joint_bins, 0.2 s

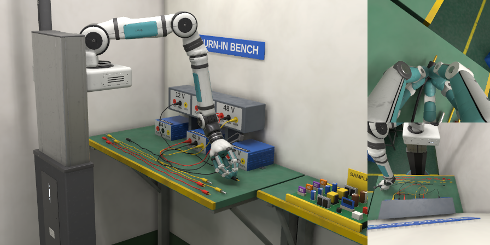R joints 32 74 96 72 -36 94, 441 -405 42, -3 -64 -77, -94 28 -20, 8, tips 0 -12 145, 11 -4 144, 7 9 145, -6 12 146, -12 -6 145. Torso joints 902. Base. Camera -895 -1759 752, 60 76 -25, 78 -62 1

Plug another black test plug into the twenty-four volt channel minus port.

128 124 131 129 128 127 0 128 128 128 128 128 128 128 128 128 128 128 127 128 128 128 128 128 128 128
